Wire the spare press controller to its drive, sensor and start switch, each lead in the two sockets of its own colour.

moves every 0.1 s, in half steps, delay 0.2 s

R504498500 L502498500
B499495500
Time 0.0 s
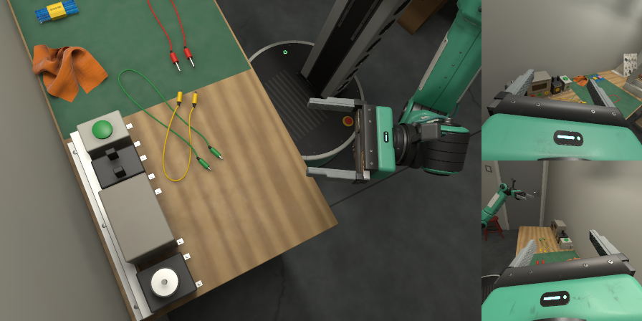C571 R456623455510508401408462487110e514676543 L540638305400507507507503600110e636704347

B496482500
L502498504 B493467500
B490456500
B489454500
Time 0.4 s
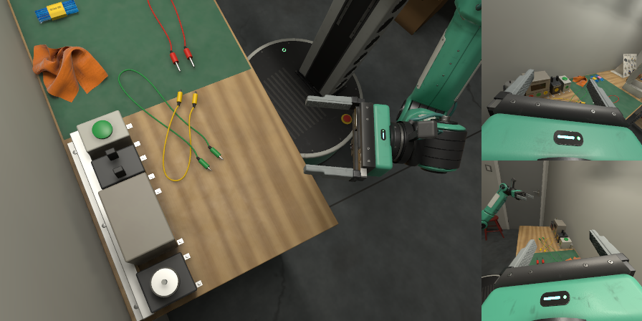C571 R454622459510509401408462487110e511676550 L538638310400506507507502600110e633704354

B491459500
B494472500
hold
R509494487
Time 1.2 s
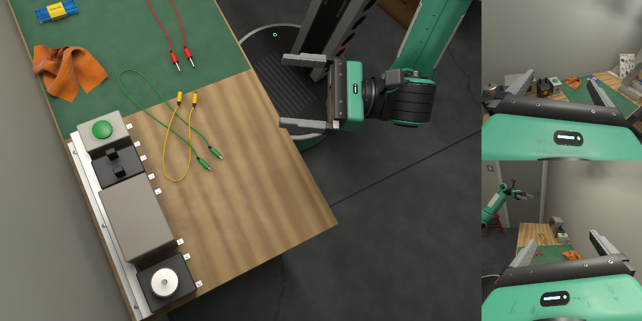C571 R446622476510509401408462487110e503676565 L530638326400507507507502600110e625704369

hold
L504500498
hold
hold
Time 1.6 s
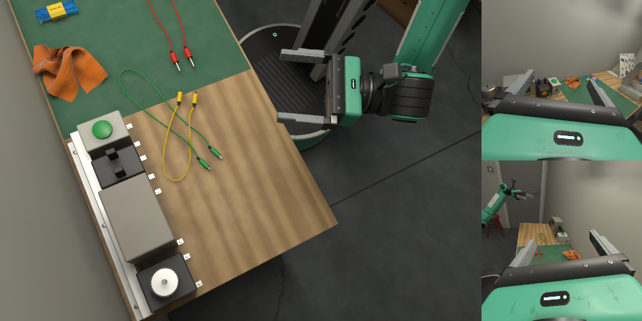C571 R445623477510508401408462487110e503676566 L529637327400507507507503600110e625704370

L487520511499512494491
L472544523499526486476
L459566532496540478500
L452578539493546475485e487480449
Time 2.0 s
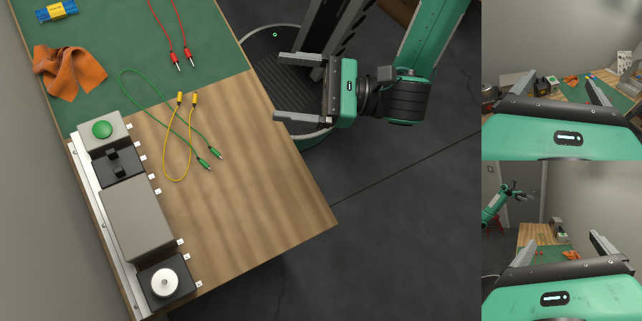C571 R445623477510508401408462487110e503676566 L527641329401510513513503599091e625703369

L448584542491550475500e473478449
L450584541489550475487e464476447
L452584541485550475500e456472448
L452584539483552476493e445470451
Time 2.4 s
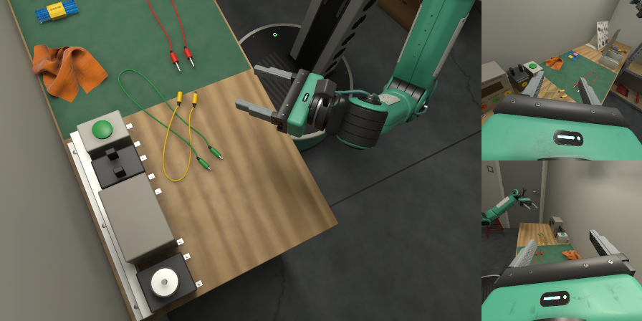C571 R445623477510509401408462487110e503676566 L516658337415528544547502588061e622700359

L454584537482550478500e437470456
L453584535480550480497e430470461
L453582535478550484500e424468468
L453582533476550486500
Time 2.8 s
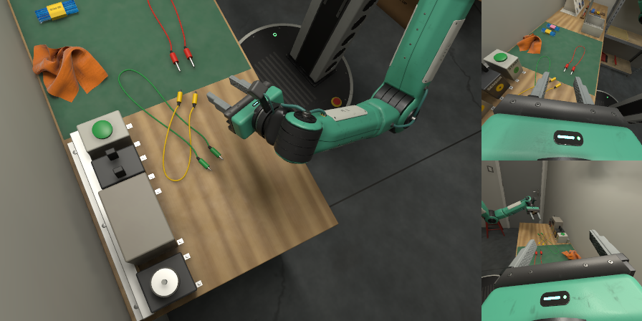C571 R445623477510509401408462487110e503676566 L505676345443548567576501564047e611693349

L453582533474550487500e424452464
L453582529473548489500e418450470
L453582527471548493500e413448479
L455580527471548495500e410448489
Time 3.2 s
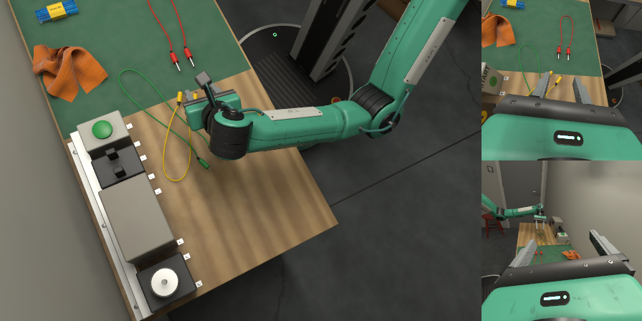C571 R445623477510508401408462487110e503676566 L494695352476565572595500531048e595685342

L460566520476542499500
L469550513482532500500
L485528508490516501500
hold
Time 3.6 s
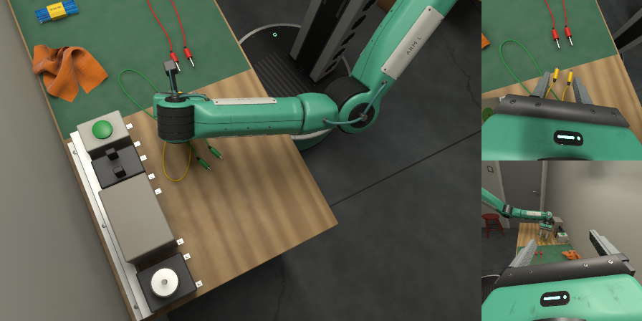C571 R445623477510508401408462487110e503676566 L484711357501578563600500498048e577675340

hold
hold
hold
hold
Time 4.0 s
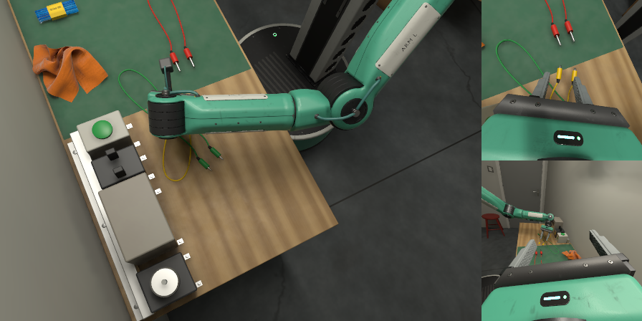C571 R445623477510508401408462487110e503676566 L483713358504580560600500494048e572674341

hold
L504496502
hold
hold
L502498500
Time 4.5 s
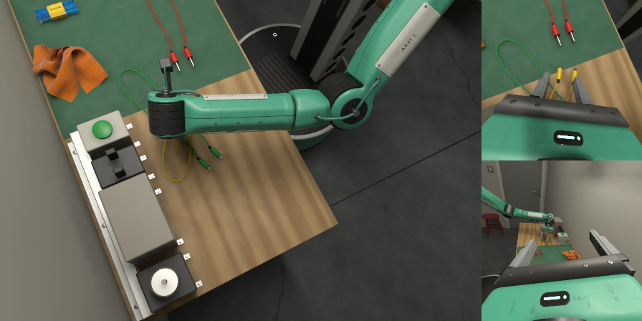C571 R445623477510508401408462487110e503676566 L482713358504580560600500494048e573674341

hold
L501508506498500500474
L497528514
L498540518
L499536514
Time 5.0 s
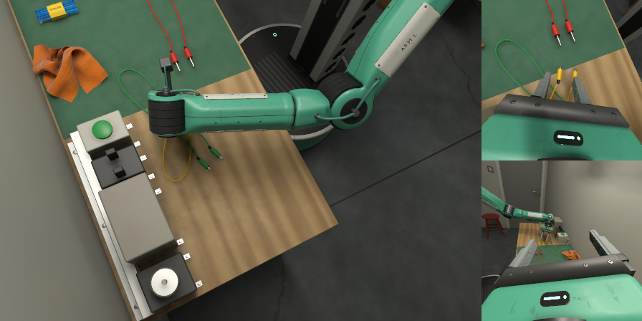C571 R445623477510508401408462487110e503676566 L482715359504580560600500494033e573674341

L501528510
L503524508
L503518506
hold
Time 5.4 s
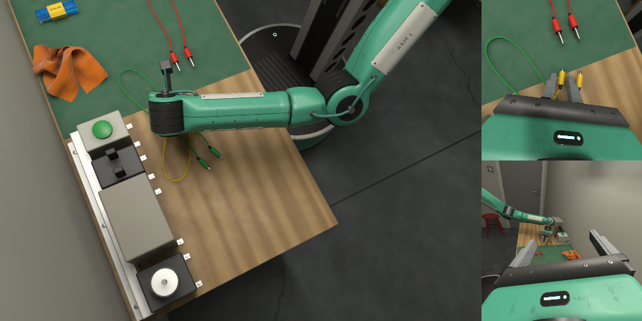C571 R445623477510508401408462487110e503676566 L482723362504580560600500494022e572676344

L502504502
L502504502500500500478
hold
hold
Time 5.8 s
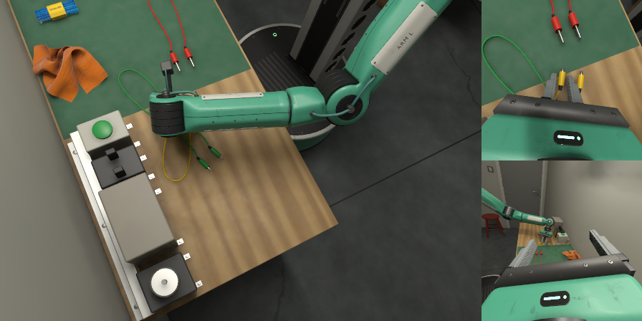C571 R445623477510508401408462487110e503676566 L481724362503580560600500494012e572676345

hold
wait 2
L504482496500488500500
L501462490500472500500
L496452478500458500500
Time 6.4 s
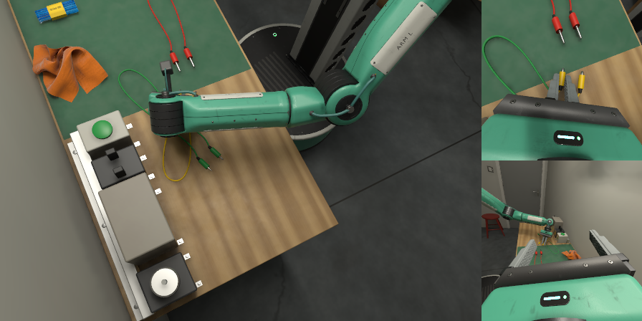C571 R445623477510508401408462487110e503676566 L481724362503580560600500494011e572676345

L495456470500450500500e541516492
L496466464500446500500e544520495
L496476462500444500500
L498482460500444502500
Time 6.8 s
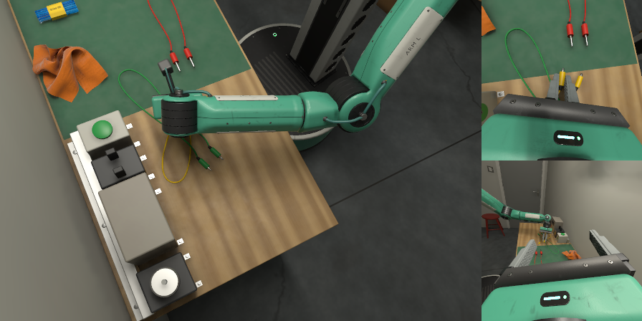C571 R445623477510508401408462487110e503676566 L480715358487580558597500522011e580679342

L498486460500446502500
L498490458500446500500
L500492458500446500500e533518509
L500494458500446500500e530520513
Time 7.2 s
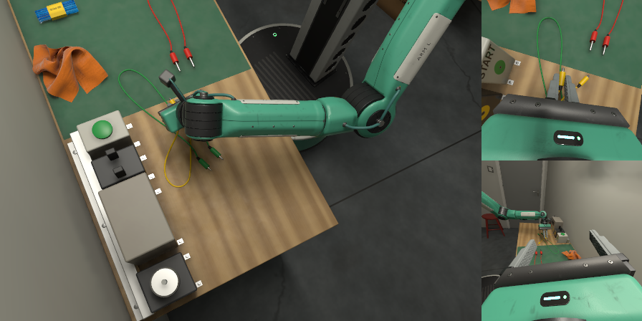C571 R445623477510508401408462487110e503676566 L479711349462580546577500564011e592683341

L499494456500444500500e528518513
L501496454500444500500e523516512
L501500454498446500500e520516514
L501502454498446500500e512518519
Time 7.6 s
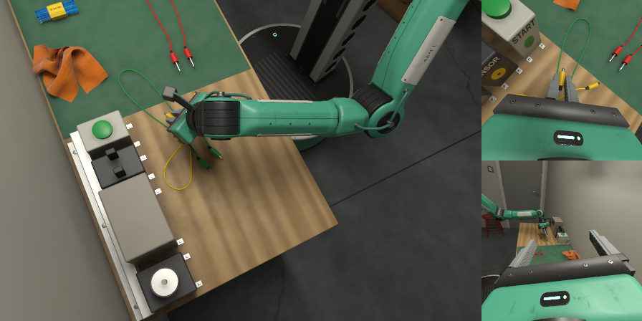C571 R445623477510508401408462487110e503676566 L479710340448580530550500587011e597687343

L501502456500446500500
L500504458500444500500
L496506460498444500500
L492510465498444500500
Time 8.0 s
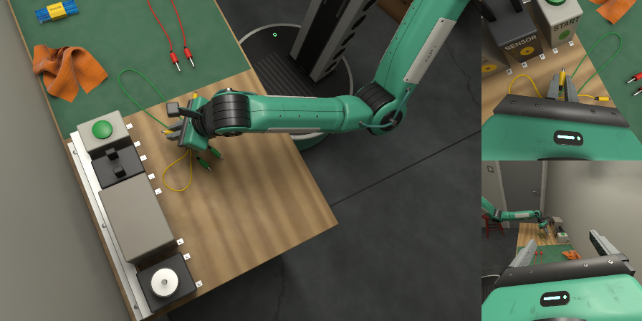C571 R445623477510508401408462487110e503676566 L479711329440580504506500600011e600691347

L489512467500446500500e474510525
L487512475500454500500e475498509
L488510483498466500500e479492496
L495504492498480500500e487492495
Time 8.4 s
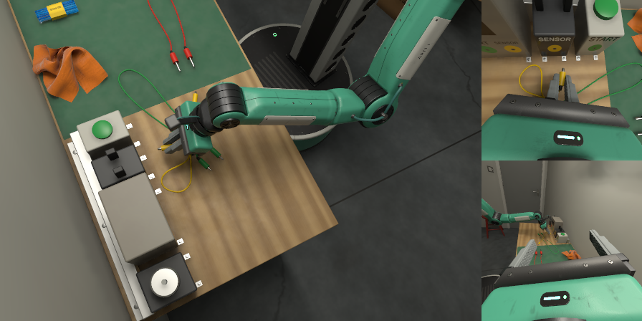C571 R445623477510508401408462487110e503676566 L477713323443580482470500596011e596693352

hold
L502498500
hold
L500498498
